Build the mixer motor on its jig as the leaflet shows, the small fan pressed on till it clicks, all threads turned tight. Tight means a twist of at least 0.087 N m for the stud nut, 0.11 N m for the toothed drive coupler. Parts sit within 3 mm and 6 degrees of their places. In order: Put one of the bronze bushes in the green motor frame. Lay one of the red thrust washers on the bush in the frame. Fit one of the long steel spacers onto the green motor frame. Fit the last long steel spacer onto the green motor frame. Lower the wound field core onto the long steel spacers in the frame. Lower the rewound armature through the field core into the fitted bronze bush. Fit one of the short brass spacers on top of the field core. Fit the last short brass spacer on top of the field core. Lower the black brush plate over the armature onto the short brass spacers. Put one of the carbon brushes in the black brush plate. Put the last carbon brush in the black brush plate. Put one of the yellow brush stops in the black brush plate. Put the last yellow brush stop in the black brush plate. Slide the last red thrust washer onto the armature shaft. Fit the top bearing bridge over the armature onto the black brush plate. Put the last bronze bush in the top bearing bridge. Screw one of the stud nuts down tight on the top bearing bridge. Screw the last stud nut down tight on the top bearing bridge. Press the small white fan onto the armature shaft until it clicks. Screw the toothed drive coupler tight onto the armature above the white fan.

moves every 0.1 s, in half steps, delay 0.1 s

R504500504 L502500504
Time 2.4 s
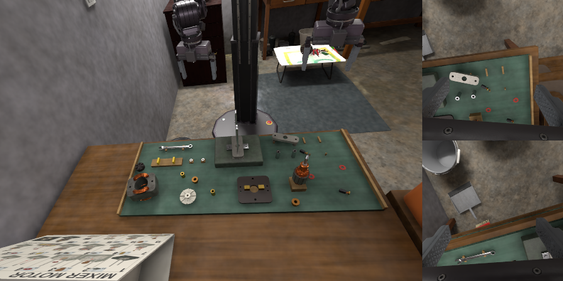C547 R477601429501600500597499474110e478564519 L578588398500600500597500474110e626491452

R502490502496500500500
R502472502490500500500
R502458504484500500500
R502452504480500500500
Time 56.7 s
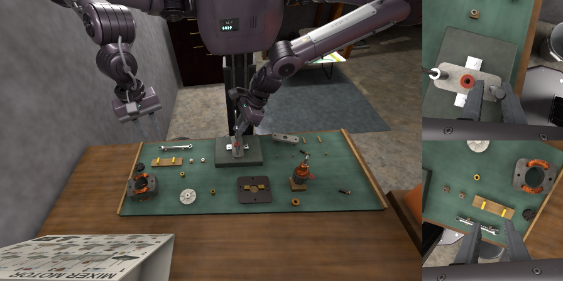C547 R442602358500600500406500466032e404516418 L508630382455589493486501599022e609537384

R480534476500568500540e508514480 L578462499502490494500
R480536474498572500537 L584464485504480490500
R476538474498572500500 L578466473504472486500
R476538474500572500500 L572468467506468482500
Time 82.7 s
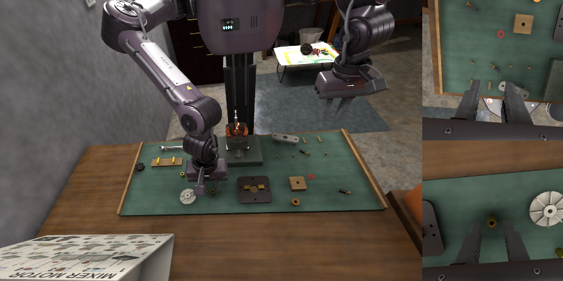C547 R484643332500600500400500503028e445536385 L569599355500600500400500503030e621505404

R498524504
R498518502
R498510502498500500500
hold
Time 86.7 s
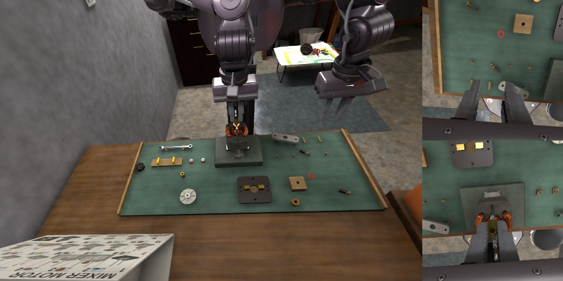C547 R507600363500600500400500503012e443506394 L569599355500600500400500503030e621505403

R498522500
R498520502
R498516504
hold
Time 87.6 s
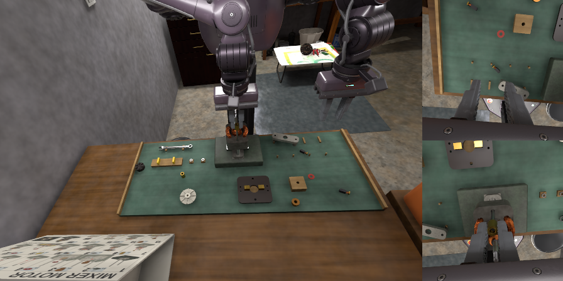C547 R507606363500600500400500503012e444509392 L569599355500600500400500503030e621505403

R498538502
R498546502
R498544502
R498534502
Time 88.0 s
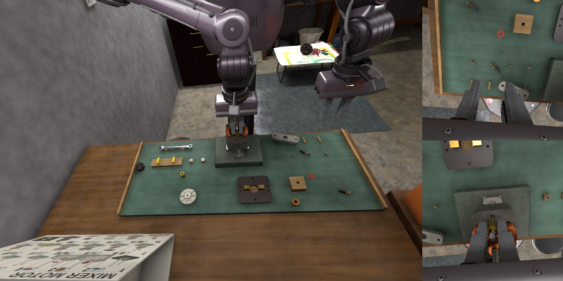C547 R507613363500600500400500503012e445513390 L569599355500600500400500503030e621505403

R498522502
R498510502
hold
hold
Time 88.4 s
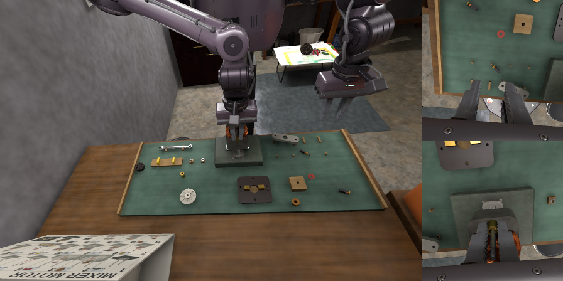C547 R507619363500600500400500503012e445516389 L569599355500600500400500503030e621505403

R498500504498500500510
hold
hold
hold
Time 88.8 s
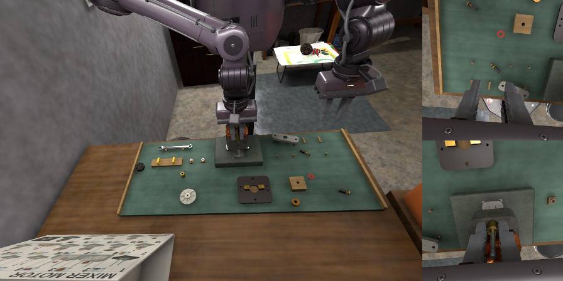C547 R507619363500600499400500503022e445516389 L569599355500600500400500503030e621505403

hold
hold
R498486502
R498462502e500478510
R498444502e498468514
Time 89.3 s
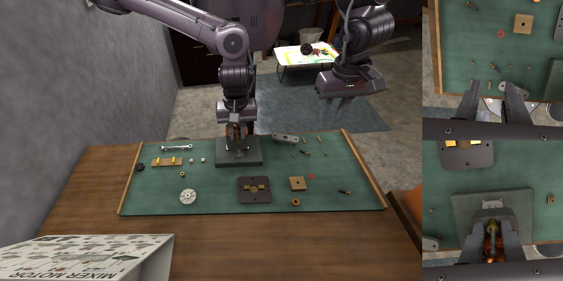C547 R507615363500600499400500503022e445514390 L569599355500600500400500503030e621505403

R498432502e496466516
R486432500e486468518
R462440492e472472522
R440456485e458480525
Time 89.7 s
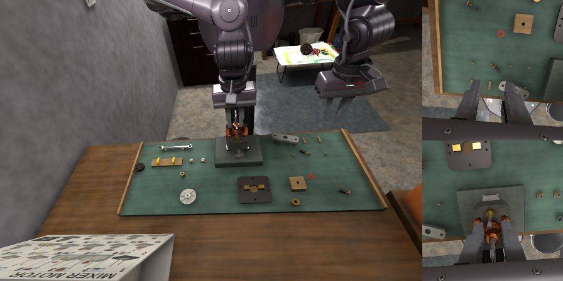C547 R505603363500600499400500503022e443508393 L569599355500600500400500503030e621505403

R420478481e448492525
R416508481502500500506e450506519
R424542483
R432564485
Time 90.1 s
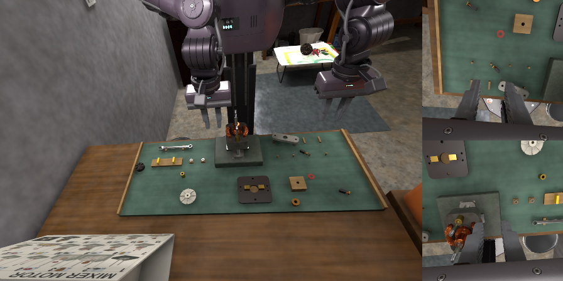C547 R486603358500600500400500503022e429507399 L569599355500600500400500503030e621505403

R438570487
R440572487
R440572487
R440572487e470558496
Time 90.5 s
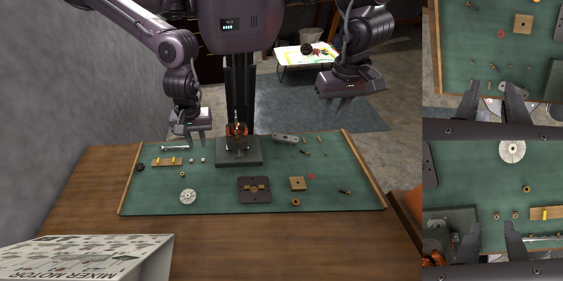C547 R474617355500600500400500503028e424513399 L569599355500600500400500503030e621505403

R440572487e466572498
R442570487e474560500
R446564489e486540500
R460554490e492536498
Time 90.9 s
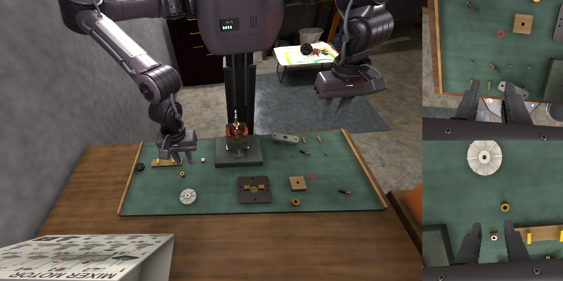C547 R461633352500600500400500503028e417526399 L569599355500600500400500503030e621505404

R480542496e496538496
R492528500e502530494
Re500514498
hold
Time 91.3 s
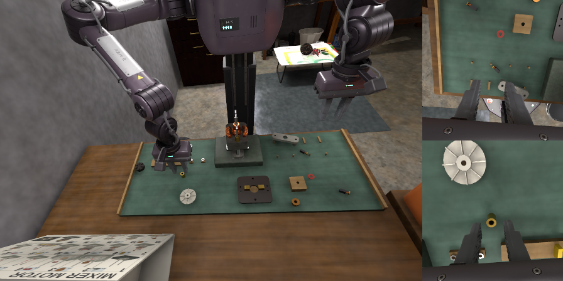C547 R456642351500600500400500503028e415533399 L569599355500600500400500503030e621505404

hold
hold
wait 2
R502500502
hold
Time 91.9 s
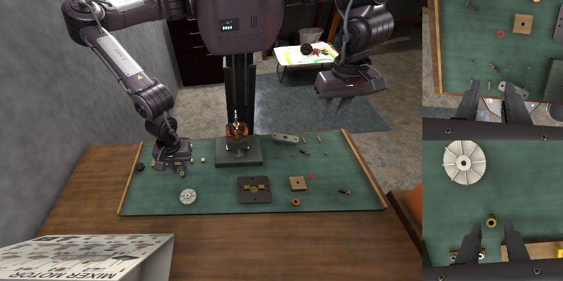C547 R457642351500600500400500503028e415534399 L569599355500600500400500503030e621505404

hold
R500498502
hold
R500500502
R500510500
R502522500
R500524502
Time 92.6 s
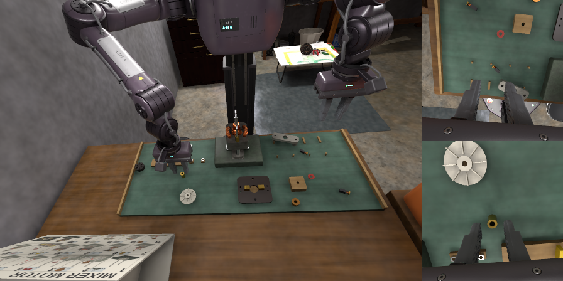C547 R457643350500600500400500503028e416534399 L569599355500600500400500503030e621505404

R500518502
R500510502
R500502504
hold
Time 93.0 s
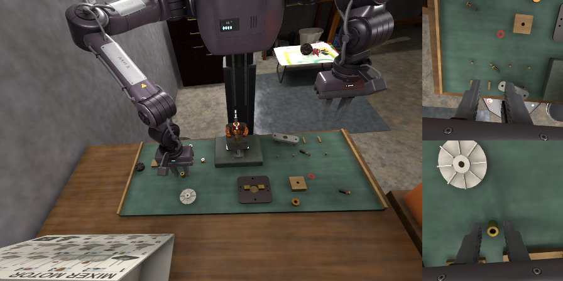C547 R457647350500600500400500503028e416537398 L569599355500600500400500503030e621505404

R500498502500500500481
hold
hold
hold
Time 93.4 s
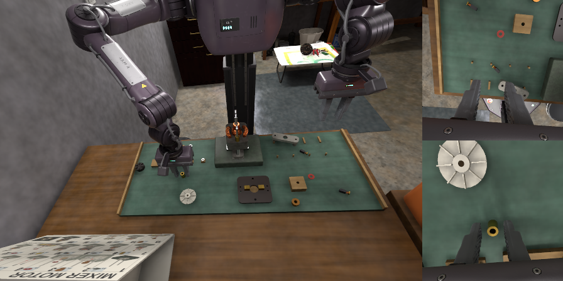C547 R457647350500600500400500503015e416537398 L569599355500600500400500503030e621505404

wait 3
R500498502500500500497
R500498502500500500497
R500498502498500500497
R500498502498500500497
R500498502500500500506
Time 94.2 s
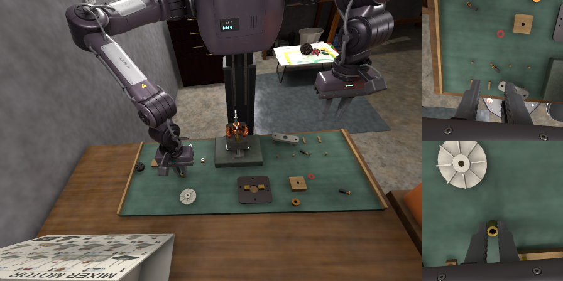C547 R457647350500600500400500503012e416537398 L569599355500600500400500503030e621505404

hold
hold
R504476506
R512452512
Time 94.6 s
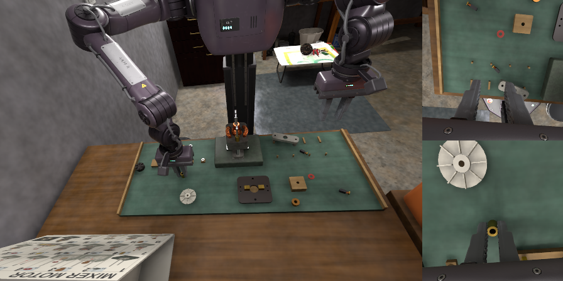C547 R457647350500600500400500503012e416537398 L569599355500600500400500503030e621505404

R532436522
R548430533
R556426537
R558426539e516462496
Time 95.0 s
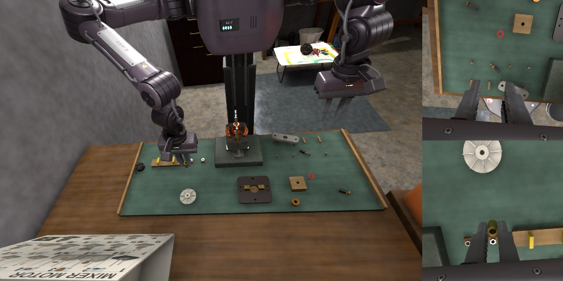C547 R464634355500600499400500503012e415531400 L569599355500600500400500503030e621505404

R560430539
R563432541
R563434543e532458492
R565434543e542448491
